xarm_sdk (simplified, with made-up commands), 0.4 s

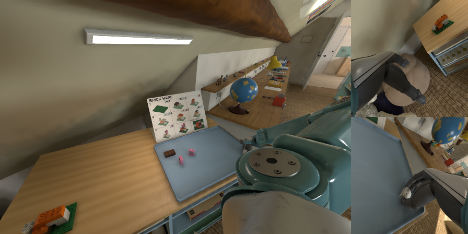R 112 -736 26, 0 0 -100, 25 -97 0, 31, tips 16 26 123, 24 71 125, 6 72 124. L 431 419 193, 0 0 -100, -96 29 0, 96, tips 15 12 123, 21 -106 124, 4 -106 125. Base. Head -55 30. Camera 162 -74 567, 49 -71 -51, -82 -57 0
right.set_servo_cartesian([112.0, -735.8, 25.6, 180.0, 0.0, 14.7])
right.set_gripper_position(278)
right.move_thumb(15.7, 25.6, 123.4)
right.move_index(23.8, 71.3, 124.8)
right.move_middle(6.5, 72.5, 124.2)
left.set_servo_cartesian([430.9, 419.2, 193.1, -179.9, -0.2, -107.0])
left.set_gripper_position(850)
left.move_thumb(15.2, 12.0, 123.1)
left.move_index(21.2, -105.7, 124.2)
left.move_middle(4.1, -106.2, 125.3)
base.move(0.0, 0.0, 0.0)
head.move(-55.5, 30.4)

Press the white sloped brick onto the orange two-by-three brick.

right.set_servo_cartesian([112.1, -735.5, 23.9, 180.0, 0.1, 14.7])
right.set_gripper_position(335)
right.move_thumb(14.9, 22.3, 124.3)
right.move_index(23.9, 72.3, 125.1)
right.move_middle(6.5, 71.9, 125.1)
